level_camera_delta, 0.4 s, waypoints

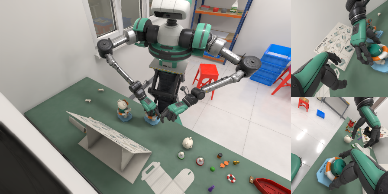R 24 726 616, 4 100 1, 79 -2 -61, 95, tips 15 -8 124, 24 100 126, 6 103 126, -10 40 64, -21 40 57. L 115 656 504, -30 92 -24, 88 36 30, 60, tips 15 -9 124, 24 -84 125, 6 -84 125, -10 -40 66, -21 -39 60. Base. Camera 1619, -2 68 73, 100 2 0

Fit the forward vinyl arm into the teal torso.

R498460499500500500499t500500500i500502499m500500500r500500502l500499503 L500500500t500500500i500500500m500500500r500500500l499500500 B500500500
